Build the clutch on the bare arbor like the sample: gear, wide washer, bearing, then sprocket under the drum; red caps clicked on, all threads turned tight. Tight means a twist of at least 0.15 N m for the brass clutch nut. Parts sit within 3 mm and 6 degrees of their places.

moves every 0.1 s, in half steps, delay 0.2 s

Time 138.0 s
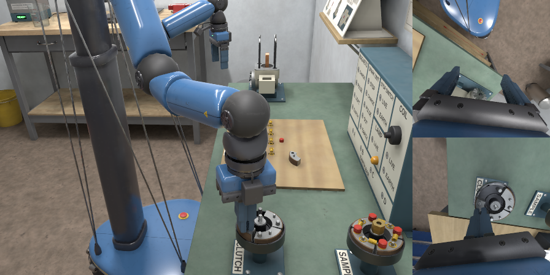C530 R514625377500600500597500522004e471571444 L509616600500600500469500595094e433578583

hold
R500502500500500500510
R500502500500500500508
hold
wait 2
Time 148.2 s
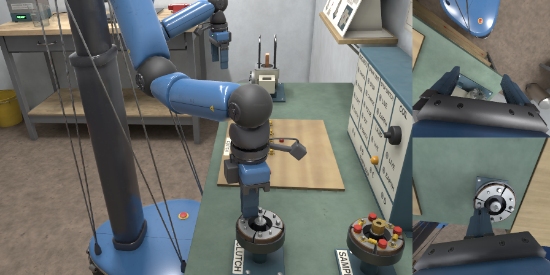C530 R517626389500600500518500402004e469575452 L509616600500600500469500595094e433578583

hold
hold
hold
hold
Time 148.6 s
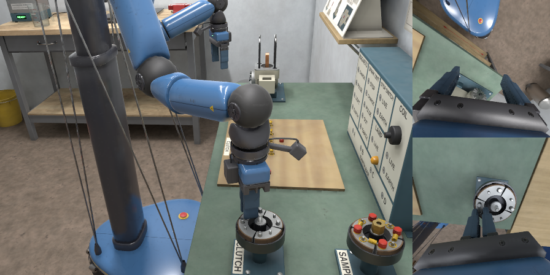C530 R517626389500600500518500402012e469575452 L509616600500600500469500595094e433578583

R500488500
R500472502500498500500
R505458517500492500500
R510454539500486500500
R519474566500476500500
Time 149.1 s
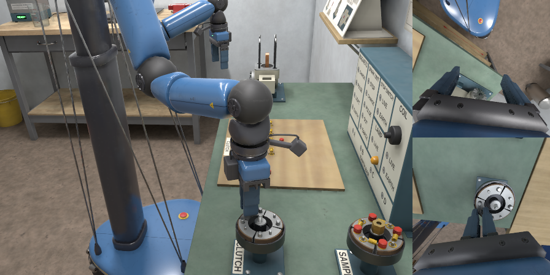C530 R517623389500600500519500402012e469575452 L509616600500600500469500595094e433578583

R524500585502468500509
R525518593502466500500
R527528593500466500500
R527534591500466500500
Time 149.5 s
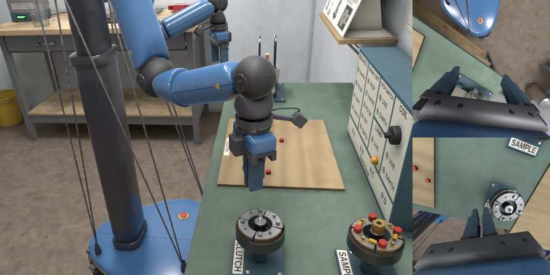C530 R521618402500600500535500406012e468578459 L509616600500600500469500595094e433578583

R525538589502466500500
R525538589502466500500
R525536591500466500500
R525532591500466500500
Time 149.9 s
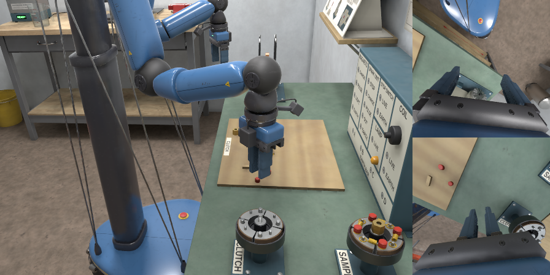C530 R527625423500600500559500419021e464581470 L509616600500600500469500595094e433578583

R525526591502466500500
R527518591502466500500
R527512593502464500500
R525508593502464500500
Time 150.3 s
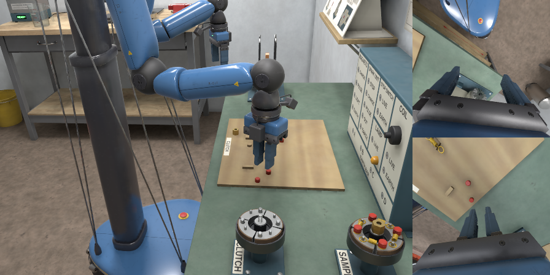C530 R532632443499600500578500437021e460582476 L509616600500600500469500595094e433578583

R525506591500466498500
R525506591500466498500
R524506587502468500500
R522512573502472500500
